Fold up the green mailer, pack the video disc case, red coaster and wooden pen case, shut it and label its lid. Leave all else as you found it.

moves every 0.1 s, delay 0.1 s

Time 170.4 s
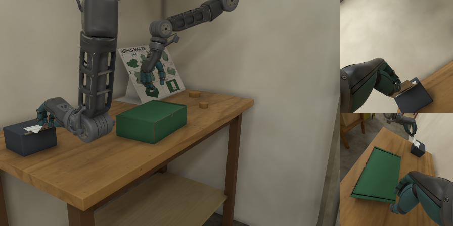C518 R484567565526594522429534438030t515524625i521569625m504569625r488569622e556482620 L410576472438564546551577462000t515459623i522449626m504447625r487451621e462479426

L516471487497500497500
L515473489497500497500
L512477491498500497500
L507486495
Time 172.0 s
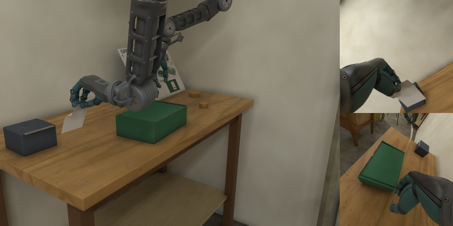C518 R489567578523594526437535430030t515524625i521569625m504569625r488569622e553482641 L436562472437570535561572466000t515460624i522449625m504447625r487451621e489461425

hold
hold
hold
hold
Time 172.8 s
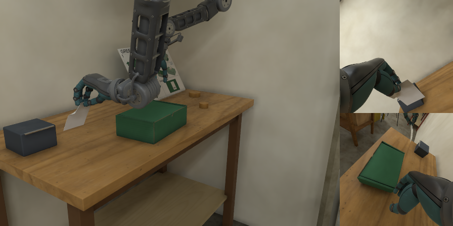C518 R488567577523594525437534430030t515524625i521569625m504569625r488569622e553482640 L438561475438571535562571465000t515460624i522449626m505447624r487452621e491460425

L532493548498500496500e518498510
L533493549498500496500e514500509
L532494548498500496500e515502512
L532495546498499496500e517504515
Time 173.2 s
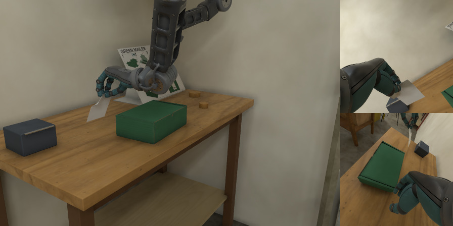C518 R488567577523594525437534430030t515524625i521569625m504569625r488569622e553482640 L451558494442575532565566464000t515460624i522449626m505447624r487452621e498459429

L530497543e510509514
L528499540500499498500e500516511
L527501537500499499500t503491497r500501500e496519511
L527502536500498499500e497521514
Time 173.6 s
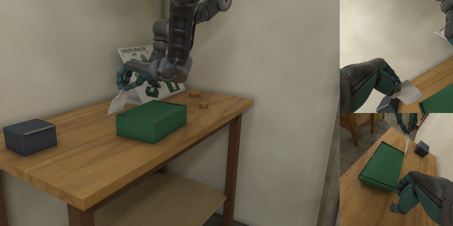C518 R488567577523594525437534430030t515524625i521569625m504569625r488569622e553482640 L463557512444578530568563463000t515460624i522449626m505447624r487452621e502463435

L526502535e502520519
L526502535499498499500e509516524
L527502535
L527502535500498499500e512513529
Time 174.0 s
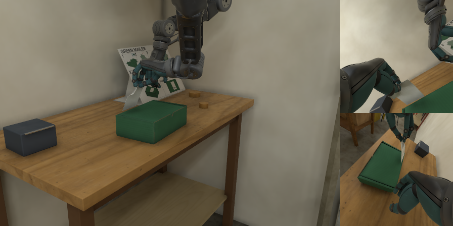C518 R488567577523594525437534430030t515524625i521569625m504569625r488569622e553482640 L474558526444578528570562465000t515460624i522449626m505447624r487453621e503471443

L523504530e504516525
L518506524500499500500e498517521
L512510515e495515515
L507511507500499499500e494513511
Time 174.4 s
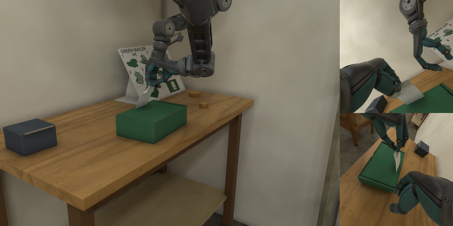C518 R488567577523594525437534430030t515524625i521569625m504569625r488569622e553482640 L483560538444578527571562466000t515460624i522449626m505447624r487453621e506477453

R499500499499499501500 L505514500r500501500e491512506
R498501497498498502500 L506514497499500498500m500503499e490511504
R497502494496497503500 L509513495e493507504
R496502491494496504500 L511513493499500497500t501490497r501501500
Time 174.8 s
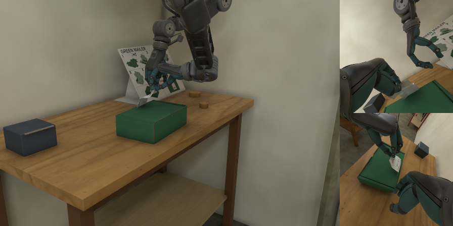C518 R488567577522595525438533429030t515524625i521569625m504569625r488569622e553482641 L486565540445579526572561467000t516461624i522449625m505448624r487453621e503482457

R496503490492494505500 L512514493499500496500
R495503490491493506500 L510514494498500496500
R494504490491493506500 L508514495498500496500
R494504489491493506500 L508514496498500496500
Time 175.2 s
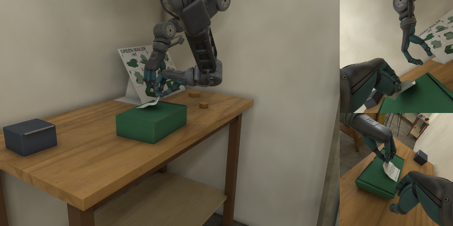C518 R485569573514598516441521422030t515524625i521569625m504569625r488569622e551481642 L490570537448582524574557465000t516460624i522449625m504448624r488454621e503483459

R494504489491494506500 L506514497498500495500
R494503489492494506500 L505513497497500495500
R495503490493494506500 L503511498498500496500
R496503492494495505500 L502510498498500496500
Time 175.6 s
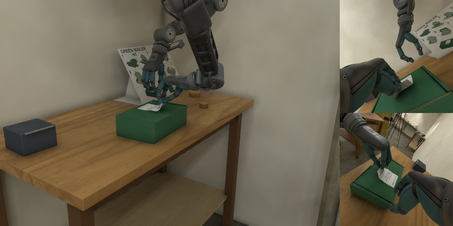C518 R483570568505600505448507415030t515524625i521569625m504569625r488569622e548481645 L493575536453586522578552464000t516459624i522449626m504447624r488454622e503483461

R498502496 L500507500
Lt500492497i498509497r500502499
hold
hold
